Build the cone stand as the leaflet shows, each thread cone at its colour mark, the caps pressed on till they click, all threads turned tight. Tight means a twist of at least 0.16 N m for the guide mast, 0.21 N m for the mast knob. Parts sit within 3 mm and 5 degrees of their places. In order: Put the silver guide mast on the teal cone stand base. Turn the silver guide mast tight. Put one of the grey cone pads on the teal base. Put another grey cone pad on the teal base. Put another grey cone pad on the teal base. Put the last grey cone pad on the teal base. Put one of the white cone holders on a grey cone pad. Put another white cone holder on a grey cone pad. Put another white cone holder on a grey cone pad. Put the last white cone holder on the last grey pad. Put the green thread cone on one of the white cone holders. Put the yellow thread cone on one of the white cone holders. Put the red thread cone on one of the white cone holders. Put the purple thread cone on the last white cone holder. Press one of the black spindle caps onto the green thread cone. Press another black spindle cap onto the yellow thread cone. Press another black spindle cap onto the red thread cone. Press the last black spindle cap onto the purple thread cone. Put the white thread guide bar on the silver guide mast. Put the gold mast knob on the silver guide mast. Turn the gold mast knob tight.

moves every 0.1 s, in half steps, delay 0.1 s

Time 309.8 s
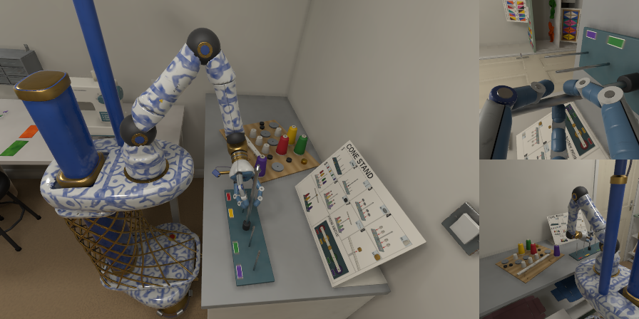C541 R520645368519535408542581540034t500478646i518510646m473515647e479548429

Rm499500500
Rt500498500m503498500
R500484500504500501500i501501500m504498500
R501458501516500504500m504498500
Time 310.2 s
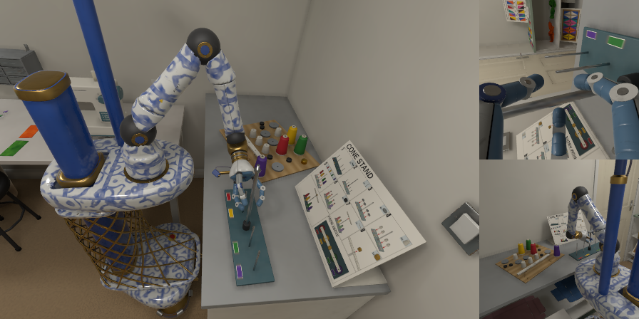C541 R521645368519535408542581540046t500470647i525514647m471517647e477546428

R500440500526500505500
R500436500530500506500
R501442501534500508500
R503450500534500508500
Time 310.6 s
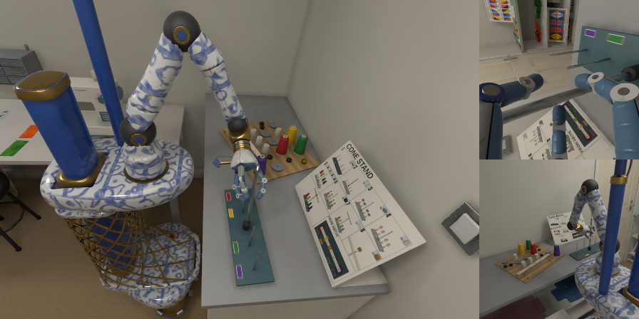C541 R521633368518553417539574555044t500470647i526515647m474515646e458534418

R501458496534500508500
R504464496534500508500
R504470496534500508500
R501474496536500509500
